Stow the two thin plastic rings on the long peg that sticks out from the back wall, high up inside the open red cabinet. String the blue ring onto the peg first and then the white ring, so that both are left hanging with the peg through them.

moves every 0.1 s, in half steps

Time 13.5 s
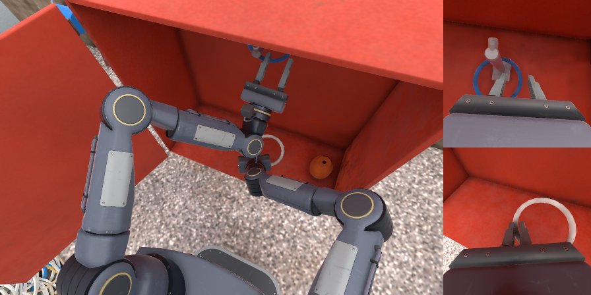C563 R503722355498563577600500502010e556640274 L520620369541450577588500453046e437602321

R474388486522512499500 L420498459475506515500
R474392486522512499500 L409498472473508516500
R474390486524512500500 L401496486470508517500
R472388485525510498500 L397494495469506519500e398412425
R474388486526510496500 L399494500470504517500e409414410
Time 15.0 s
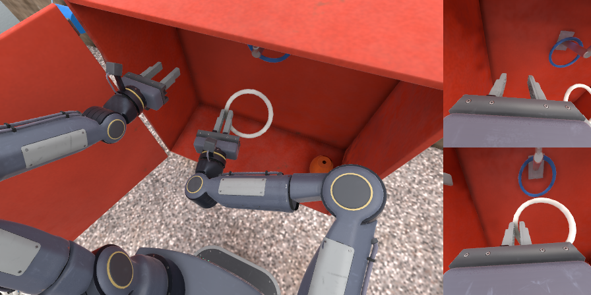C563 R486643348525503597597499475010e542612278 L449621369543526586589499455046e393556265

R493416501522506495500 L452504498489490506500e486498478
R493394506527508493500 L455504497489492504500e484500482
R495382511532510493500 L469500497495494502500e491500487
R500388515530508492500 Le495502496
R502412514523506493500 L502498496
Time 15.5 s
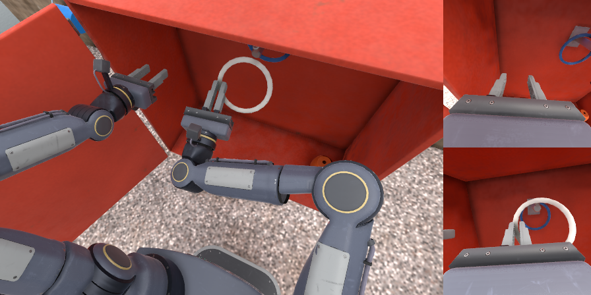C563 R484616352531477592595500468010e537603277 L441621369538532587592499460046e391556261

R504442511518504495500
R502468505
hold
R502498496
hold
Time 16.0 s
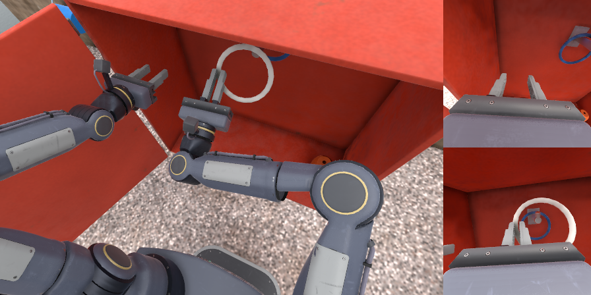C563 R485611353532472590594500467010e535600276 L441621369538532587592499460046e390556261

hold
hold
R502500496
R502500495 L500496496
hold
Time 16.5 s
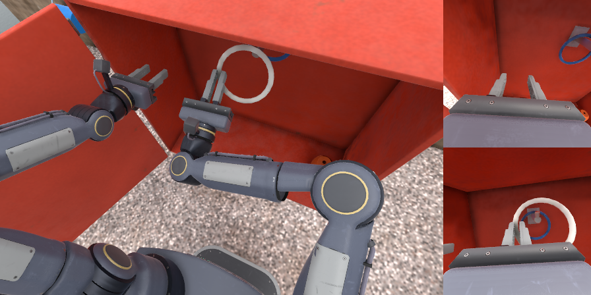C563 R485611353532472591594500467010e536600276 L441621369538532587592499460046e391556261

hold
hold
hold
hold
hold
